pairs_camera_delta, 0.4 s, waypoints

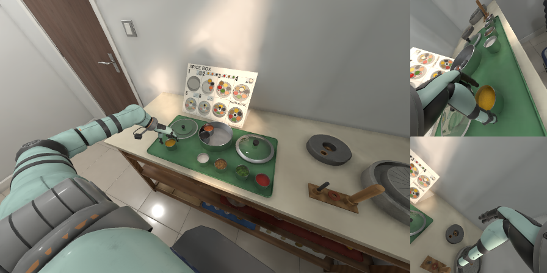R 370 -174 177, 6 68 73, 52 -64 56, 81, tips 13 -10 103, 18 89 104, 3 90 105. L -179 25 695, 6 68 73, -99 15 -6, 46, tips 13 1 105, 13 -79 105, 5 -36 62. Base. Head 32 42. Camera 569, -6 -68 -73

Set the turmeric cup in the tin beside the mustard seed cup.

R: position x=+0 y=+0 z=+0 rotation rx=+0.1 ry=-0.1 rz=+0.1 | L: position x=+1 y=+7 z=+7 grip=-27 thumb thumb_x=+0 thumb_y=-8 thumb_z=+0 index index_x=+0 index_y=+8 index_z=+0 middle middle_x=+0 middle_y=+0 middle_z=+0 | base forward=+0 left=+0 turn_left=-0.1
